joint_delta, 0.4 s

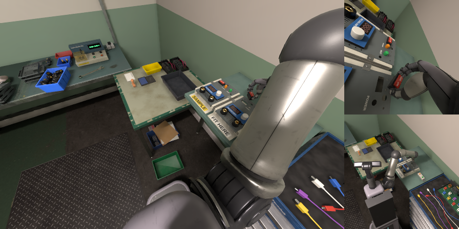R joints 155 27 -67 95 66 -38 -87, 323 -588 88, 0 0 -100, 88 -48 0, 35, tips 13 13 105, 20 61 105, 5 61 105, -9 36 47. Torso joints 801. Base. Head -26 54. Camera 115 -35 504, 53 -25 -81, -44 -90 0

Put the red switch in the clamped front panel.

R503539487455454330312486t501521496i499490498m499490497r500500500 B500500500
